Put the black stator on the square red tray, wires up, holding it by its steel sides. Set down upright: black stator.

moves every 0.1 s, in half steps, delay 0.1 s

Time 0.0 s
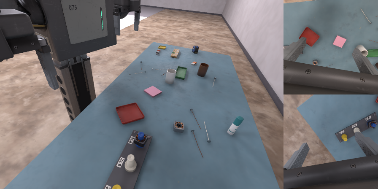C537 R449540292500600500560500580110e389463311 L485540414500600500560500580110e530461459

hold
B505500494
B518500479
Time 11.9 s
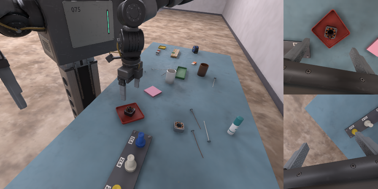C537 R441540280500600500569500572110e384463305 L492589369500600500546500589095e537493401

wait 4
L500502500
hold
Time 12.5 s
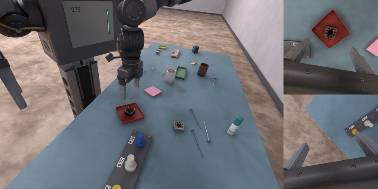C537 R441540279500600500569500572110e384463305 L492589369500600500546500589095e537494401

hold
hold
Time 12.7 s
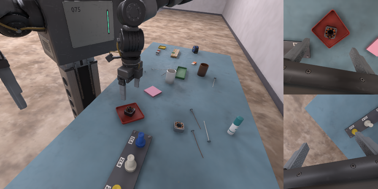C537 R441540279500600500569500572110e384463305 L492589369500600500546500589095e537494401

hold
hold
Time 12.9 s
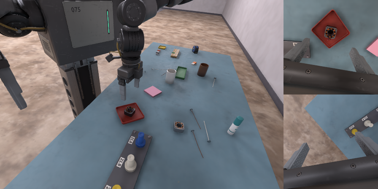C537 R441540279500600500569500572110e384463305 L492589369500600500546500589095e537494401

hold
hold
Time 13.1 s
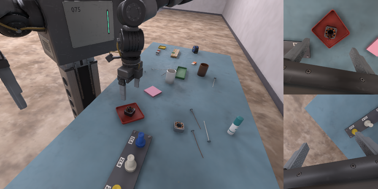C537 R441540279500600500569500572110e384463305 L492589369500600500546500589095e537494401

hold
hold
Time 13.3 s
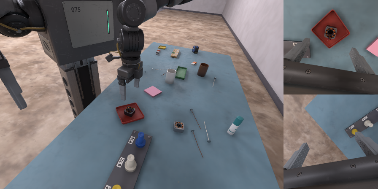C537 R441540279500600500569500572110e384463305 L492589369500600500546500589095e537494401

done
